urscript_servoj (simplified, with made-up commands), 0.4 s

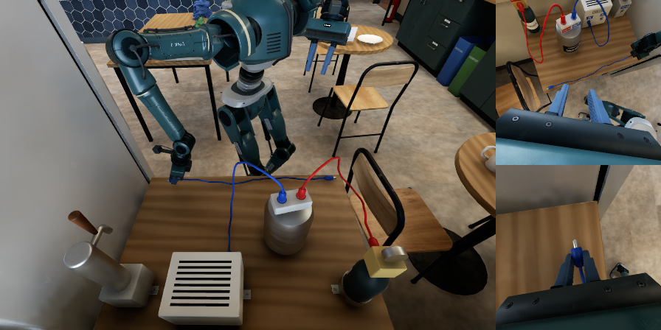R joints 38 109 -111 115 -127 44 -14, 20 -564 798, -33 -26 -91, -69 72 4, 18. L joints 133 2 -106 95 -46 48 -2, 353 -167 1181, 6 -48 -88, -99 -13 0, 36. Torso joints 435. Base. Camera 618 -795 1487, -44 50 -74, 78 63 -4
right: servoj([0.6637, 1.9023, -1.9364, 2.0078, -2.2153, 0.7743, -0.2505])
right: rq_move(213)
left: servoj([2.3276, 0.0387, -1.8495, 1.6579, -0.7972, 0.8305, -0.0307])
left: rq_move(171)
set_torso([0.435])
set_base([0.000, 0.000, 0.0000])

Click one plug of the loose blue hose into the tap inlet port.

right: servoj([0.6206, 1.8904, -1.7581, 1.8480, -2.0467, 0.8307, -0.9428])
right: rq_move(254)
set_base([0.000, 0.000, 0.0001])
